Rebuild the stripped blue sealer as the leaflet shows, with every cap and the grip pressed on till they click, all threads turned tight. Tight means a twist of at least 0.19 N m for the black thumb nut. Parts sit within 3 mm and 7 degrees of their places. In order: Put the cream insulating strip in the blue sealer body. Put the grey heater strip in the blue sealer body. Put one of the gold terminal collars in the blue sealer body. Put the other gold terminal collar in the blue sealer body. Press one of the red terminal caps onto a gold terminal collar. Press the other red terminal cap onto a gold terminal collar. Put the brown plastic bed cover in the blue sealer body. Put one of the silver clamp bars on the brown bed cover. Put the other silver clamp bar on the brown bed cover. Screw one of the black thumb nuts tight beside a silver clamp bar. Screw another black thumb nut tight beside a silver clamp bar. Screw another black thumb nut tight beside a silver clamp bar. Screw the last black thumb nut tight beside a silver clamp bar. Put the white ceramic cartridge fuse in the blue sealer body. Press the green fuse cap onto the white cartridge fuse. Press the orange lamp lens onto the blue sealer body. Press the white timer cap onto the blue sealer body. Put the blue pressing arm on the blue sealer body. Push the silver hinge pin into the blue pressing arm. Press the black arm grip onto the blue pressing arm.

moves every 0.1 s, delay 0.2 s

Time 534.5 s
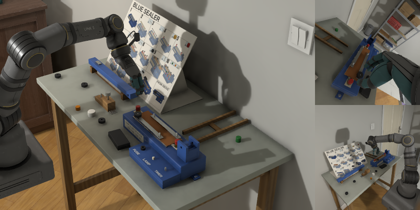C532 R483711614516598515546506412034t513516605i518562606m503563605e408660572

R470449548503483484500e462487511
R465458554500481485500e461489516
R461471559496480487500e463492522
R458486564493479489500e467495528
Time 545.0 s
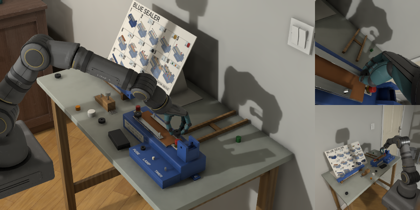C532 R516734577500600500595500532016t512525604i517552605m504555605e417666577

R502498497t500504499i500497499m500498499
Rt500499500i500501500m500501500
hold
R501499498500500500500t500499500i499502500m500502500
Rt499499500i500502500m500503500
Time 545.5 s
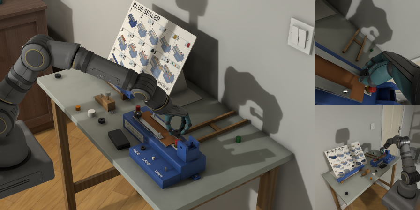C532 R516734577500600500595500532019t513523605i518553605m504555605e418666577

Rt499498500i500503500
Rm500501500
Rt499498499
R500500501t500499500
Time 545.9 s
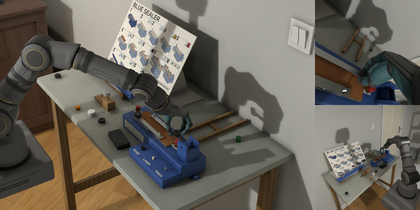C532 R516734576500600500595500532025t512520605i518557605m504558605e418666577

R498500507
R495500512i500501500
R489500514t500501500
R485500508
R494499485
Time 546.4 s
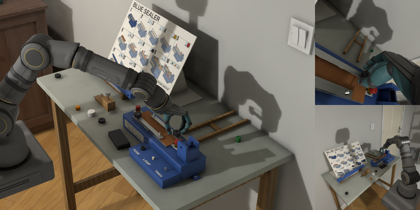C532 R515734578500600500595500532026t512519605i518558605m504558605e417666578

R507499464m500499500
R521500466
R526501484m499493499
R515500518i499495499m500498500
